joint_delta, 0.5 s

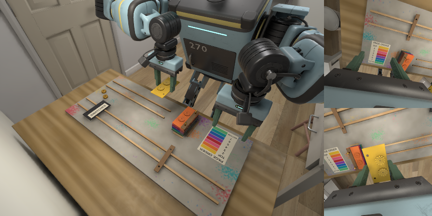R joints 134 17 -93 103 -75 88 -94, 434 -15 174, 0 0 -100, 0 -100 0, 54. L joints 126 50 -84 105 98 -99 56, 497 255 184, 1 -1 -100, 1 -100 1, 75. Torso joints 390. Base. Camera 833 277 561, -55 -43 -72, -60 80 -2

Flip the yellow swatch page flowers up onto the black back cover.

R437427457456433452530495 B500500500
